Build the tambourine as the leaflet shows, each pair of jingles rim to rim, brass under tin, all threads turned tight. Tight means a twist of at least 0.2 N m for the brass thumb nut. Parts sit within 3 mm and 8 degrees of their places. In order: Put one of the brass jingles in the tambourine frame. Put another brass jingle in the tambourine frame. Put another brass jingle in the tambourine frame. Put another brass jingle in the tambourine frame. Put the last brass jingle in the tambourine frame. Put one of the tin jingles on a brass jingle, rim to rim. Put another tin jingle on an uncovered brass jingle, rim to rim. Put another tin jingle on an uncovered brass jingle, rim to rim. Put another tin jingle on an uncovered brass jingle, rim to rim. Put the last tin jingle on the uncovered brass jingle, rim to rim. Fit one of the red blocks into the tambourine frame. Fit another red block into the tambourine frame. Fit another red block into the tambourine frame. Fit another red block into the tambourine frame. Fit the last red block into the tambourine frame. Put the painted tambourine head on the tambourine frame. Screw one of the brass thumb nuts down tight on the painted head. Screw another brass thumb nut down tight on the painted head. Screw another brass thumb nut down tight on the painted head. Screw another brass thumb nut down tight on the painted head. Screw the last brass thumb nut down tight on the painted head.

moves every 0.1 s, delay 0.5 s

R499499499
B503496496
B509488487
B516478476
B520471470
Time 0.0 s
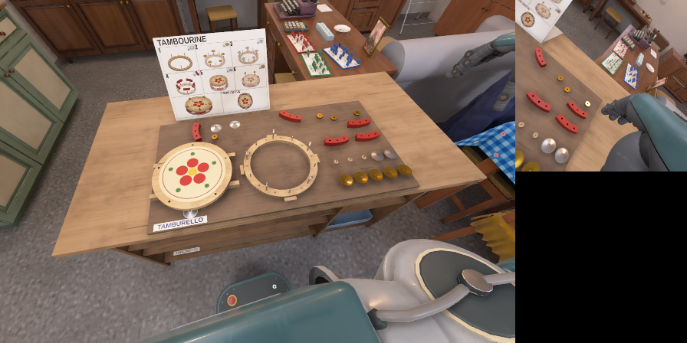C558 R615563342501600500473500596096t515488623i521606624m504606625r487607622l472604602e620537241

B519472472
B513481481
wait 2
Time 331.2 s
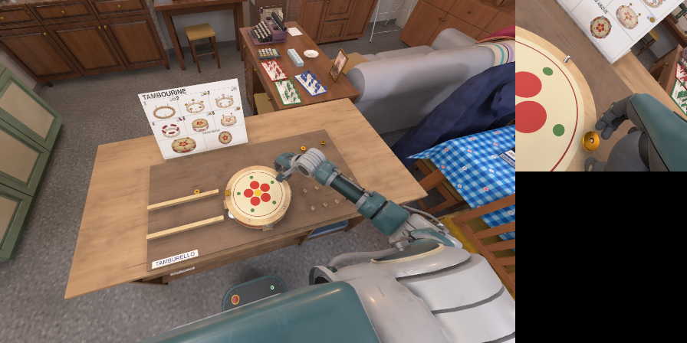C558 R523671354503600501436501576034t515524624i519577626m506570625r490540566l479539560e592606275

R501499502499441501500i500501501
R501499501500440501500
R502499498500439500500i499498500
R503500498500439499500
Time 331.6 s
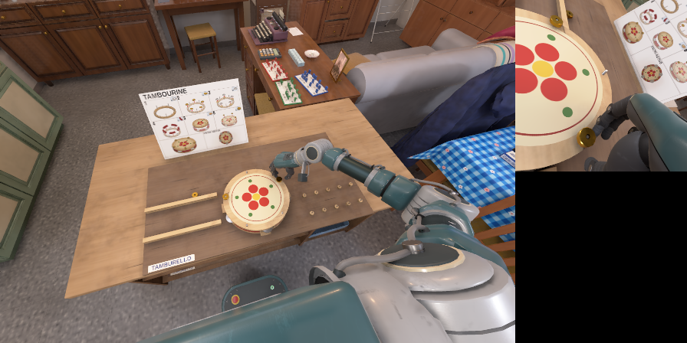C558 R522671352503600501405502531029t515524624i524566624m507569625r490540566l479539560e593599285

R505501499500439498500i500492499
R505501501501440498500i500489498e457487528
R505501502501448498500i500486498e467488520
R505501503501460498500i499485497m500496499e477491513
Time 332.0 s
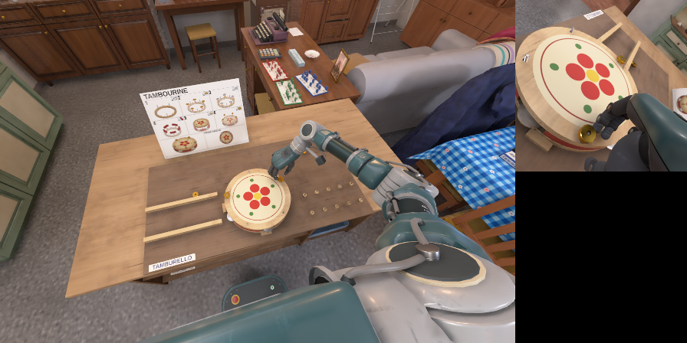C558 R522671353500600501416500447032t515524624i524572626m507569625r490540566l479539560e575600301

R504501504501477499500i498486497
R501501504502490499500m500490499
Rm500489498
Ri499500500m500486497
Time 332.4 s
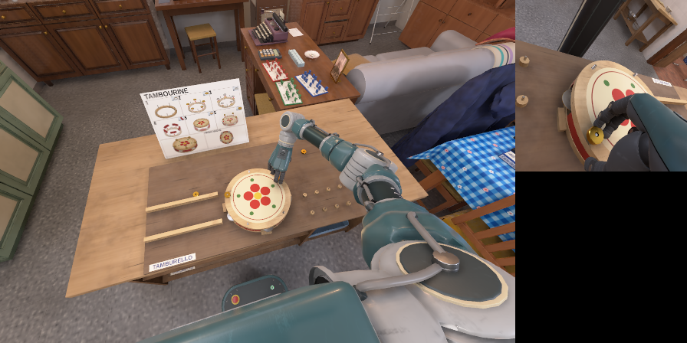C558 R522671353499600499482499402036t515524624i525576626m506574626r490540566l479539560e559596313

Ri500502501m500485497
R499501501i500503501m500484496
R499501498i500504501m500482496
R499501496i500505501m500481495
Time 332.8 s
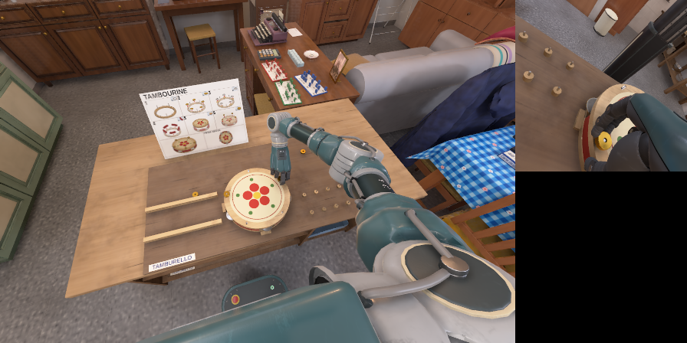C558 R523671353500600499510499401031t515524624i524562624m506578627r490540566l479539560e556595314

R497501494i500506501m500482495
R496501495
R494501495m499487496
R493500497
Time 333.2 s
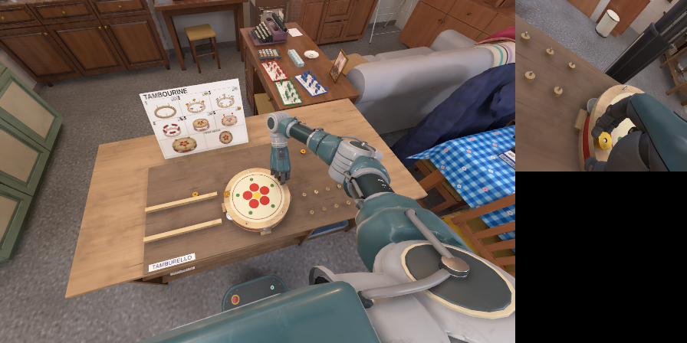C558 R523671353501600499511499401031t515524624i523563624m506577627r490540566l479539560e556595314

R494500499m499492497
Rm499496498
Rm500498499
Rm500499499
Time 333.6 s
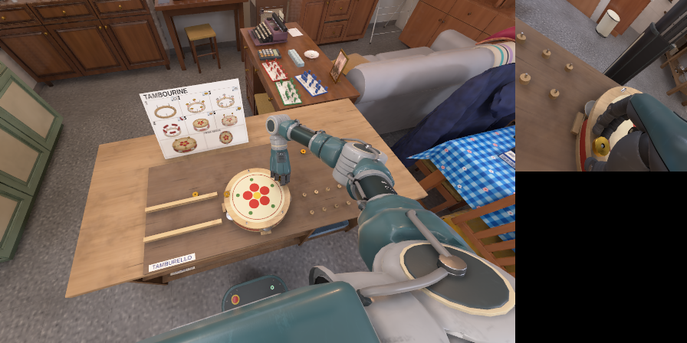C558 R523671350501600499511499401028t515524624i523569625m507566625r490540566l479539560e558596313

Rt500502500i500499500m500499500
Rt500505500i500496500m500502501
R499499499501501500500t500505500m500502501
R499499499501502500500t500505500i500496500m500502501
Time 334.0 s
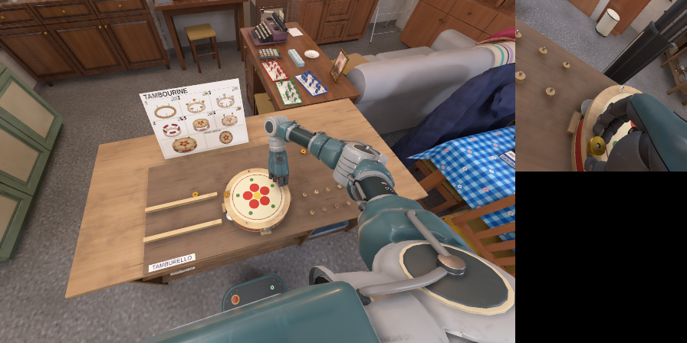C558 R521672349501600499511499401026t515524624i523569625m506562623r490540566l479539560e558597312

Ri500496500
R500499499501504500500t501510497i500496499m500496499r500500499l500500499
R500499499500508500500t502521492i499490496m500490496r500500497l500500497
R500499499500518500500t503527489i498487495m499488495l501500497
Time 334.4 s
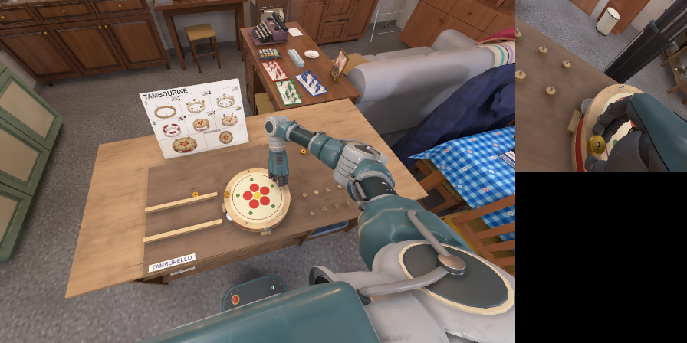C558 R521672349501600500510500401023t515527624i523567625m506564624r490540566l479539560e559597312

R500499498500530500500t503519493i498490497m499491497r500500497
R500498498501542500500t503519493r500500497l501501498
R500498498501551501500l500500498
R500498498500557501500t503521492i499488496m500491496r500500497l500500498e540506474
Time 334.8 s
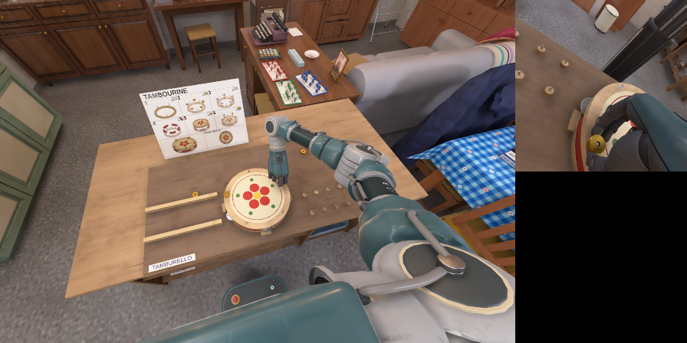C558 R521671349501600501507501400020t515530624i524565626m506565625r490540566l479539559e559597311

R499498498500559501500t503522492r500500497l500500498
R498498498500559501500t504524491i498486496m500489496l500501498
R498497498501558501500r499501498l500501498
R498497498501556501500t503523491i498487496m500490496l500501498
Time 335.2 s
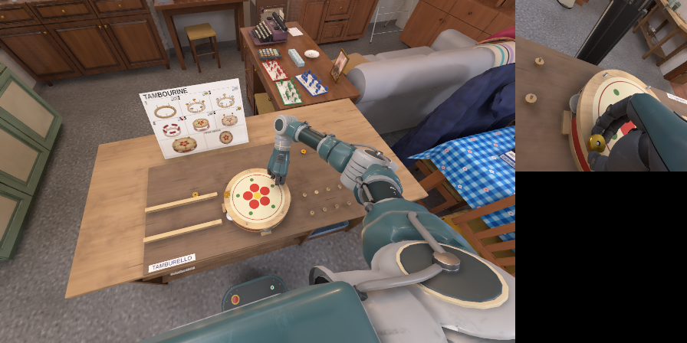C558 R521672349501600501471501404017t515532623i523565625m506563624r491540562l479540556e565599308

R498498499501553500500t503521493i498489497m500492497r500501498
R498498499501551500500t503519494i498490497m500493497r500501499l500501499e523498472
R498498499501549501500t503517494r500501499e512512466
R498498499501548501500t502514496i499492498m500495498r500501499e499529459
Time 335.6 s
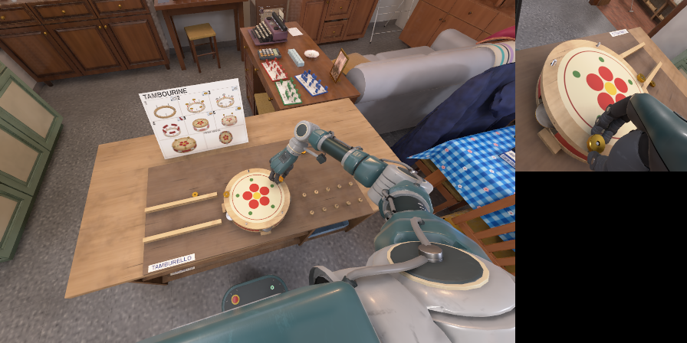C558 R521672349501600501407501463016t515532624i524564625m506562624r491540559l479540553e585601293

R498499499501549501500r500501499e488537458
R498499499501549500500r500502499
R498499499501552500500t502514496i499494498m500496498
R498499500501555500500t502513496
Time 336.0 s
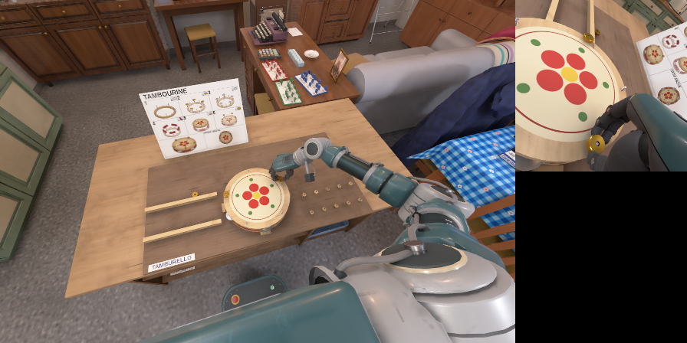C558 R521672349502600500403502525017t515532624i523564625m506562625r490541557l478541551e593600284

R497499500501558499500t503513496m500497499
R497499500501559499500t503514496
R497498500501559499500t503516495i499494498m499496498
R497499500500559499500t504517495i499493498m499495498e432520506
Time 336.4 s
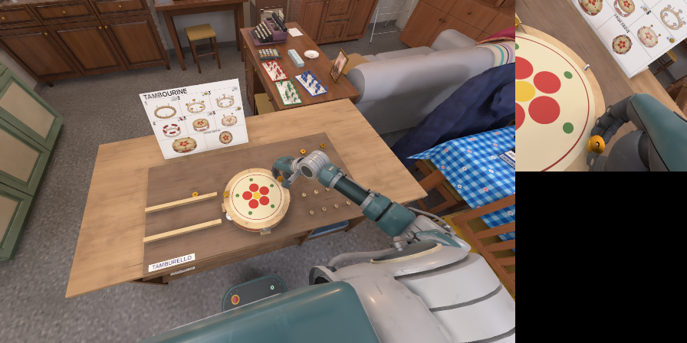C558 R521672349501600500440500580017t515531624i524563625m506562625r490543556l478542551e590612269

R497499500500559499500e448507524
R498499500500558499500t504518494m500494497e458499534
R499499501500550499500i499492497
R499499501499539499500m500494498
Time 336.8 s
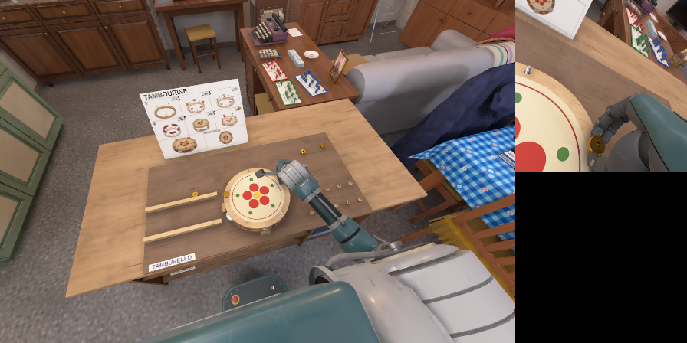C558 R521672349500600500512500599018t514530624i523563625m507563625r490543556l478542551e568630258

R499499500499524499500t505519494i499492497
R499499500500511499500t506521493i498491497m500493497
hold
hold
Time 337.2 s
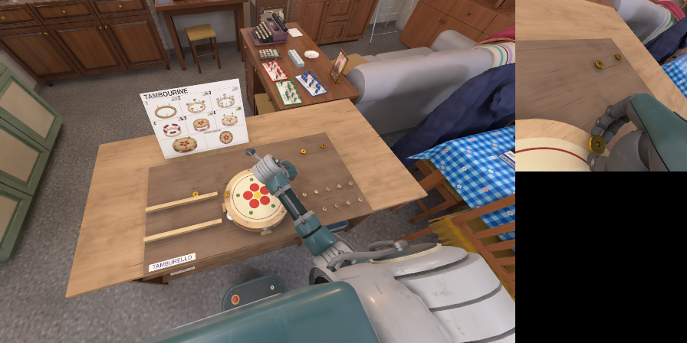C558 R521672349500600501585499552017t514531624i524563625m506562624r490543556l478542551e543634266

R499499501t504514496i499494498m500495498
R499499501500497500500t500503499i500498500m500499500e505499503
R499499501500492500500t500499500i500501500m500501500
R499499500500485499500t500499500i500501500m500502500
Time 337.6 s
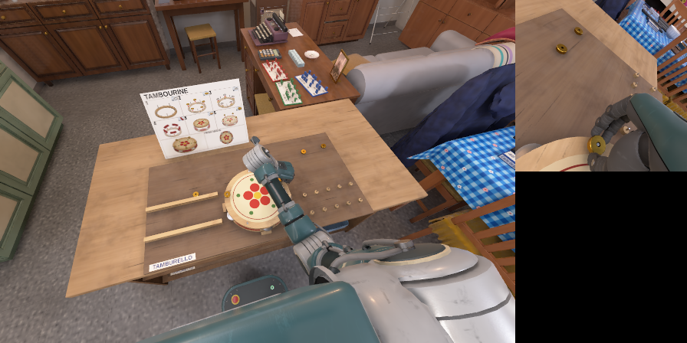C558 R522672349501600501597499526017t514531624i523563625m506562624r490543556l478542551e536633268

R498499499500474499500t500499500i500503500m500503500
R498499498500463499500t500499500i500503500m500503500
R499499497500450500500t500497500m500503500e557496485
R500499498500442500500t500498500
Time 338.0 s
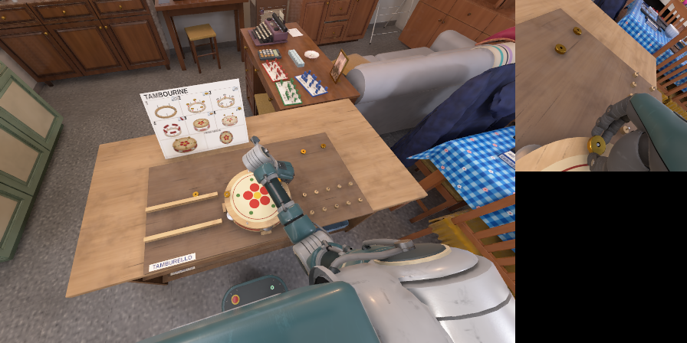C558 R521672349500600501596499526018t514530624i523564625m506563624r490543556l478542551e536633269

R501499498500437500500t501498500i500501500r500499502l500500502e577477495
R500499499500437500500i501501500m500501500r500498506l500499503
R499498500500436500500t501499500i501502500r500498504
R499497501500437500500r500497504l501498505
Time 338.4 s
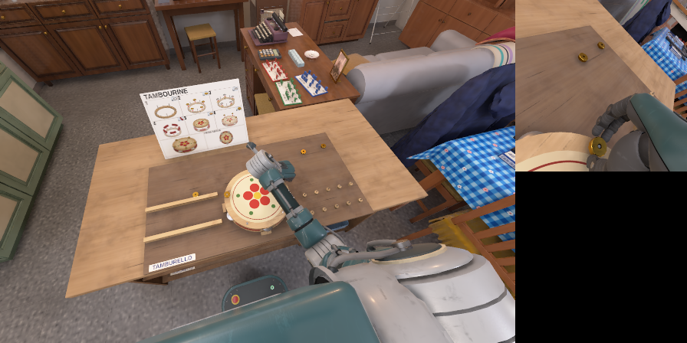C558 R521672349501600501583498556023t514528624i523566625m506566625r490543556l478542551e546634265

R499497501500443501500r500498504
R499498500499449501500t500499500m500501500l500500503
R498499499499454501500l500500502
R499498499500457501500r500500502e513463533
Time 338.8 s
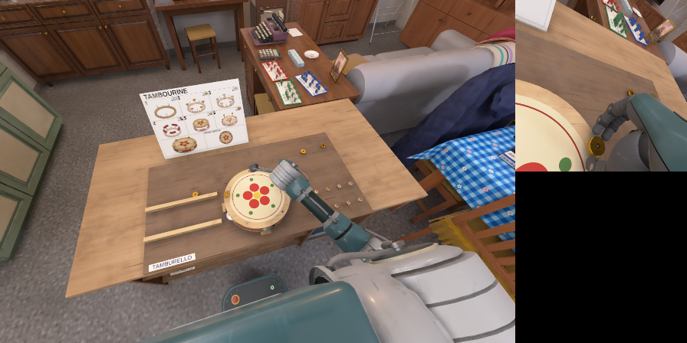C558 R521672349502600501516499599027t514525624i523568625m506568625r490542558l478541553e574626263

R499499499500459501500
R500499499500459500500r500501501
R499499499500455500500
R499498499500452501500
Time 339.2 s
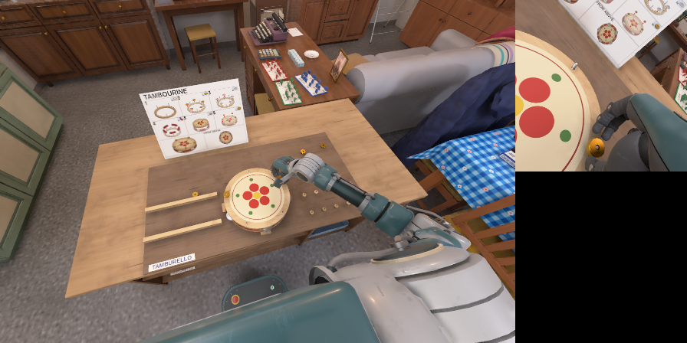C558 R520671349502600501440500580029t515525624i524569625m506569625r490539564l479540558e593608274

R499499499499448501500
R500500499499443500500
R500499500500438499500
R499499500500436499500
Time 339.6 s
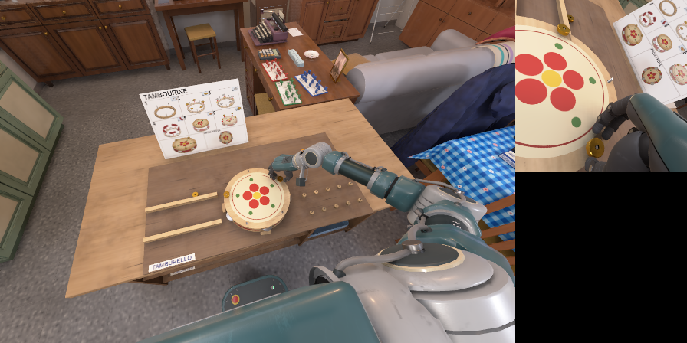C558 R521672349502600501406501534030t515524624i524569625m506569625r490540566l479539559e595598285

R499499499499444499500e456491535
R499500498499456499500
R501500499500472498500
R500500498500487499500
